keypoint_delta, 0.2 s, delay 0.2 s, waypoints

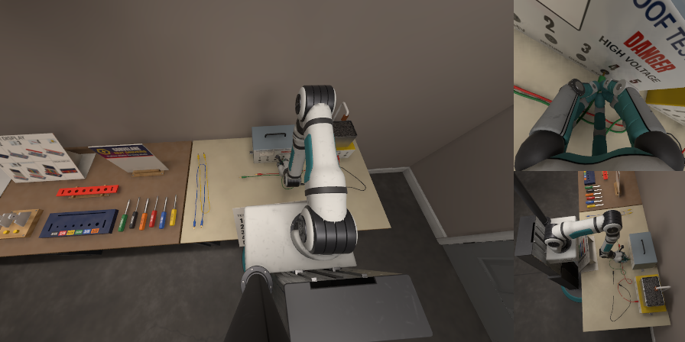R 172 936 525, -1 68 73, 95 22 -20, 7, tips 0 -11 147, 12 -4 148, 7 9 147, -6 10 147, -11 -4 147. Base. Camera 1792, 0 89 45, 100 0 0

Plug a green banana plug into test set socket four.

R499498514504502499495500501t500501500i498500499m499499499r502482491l511514491 B501500501
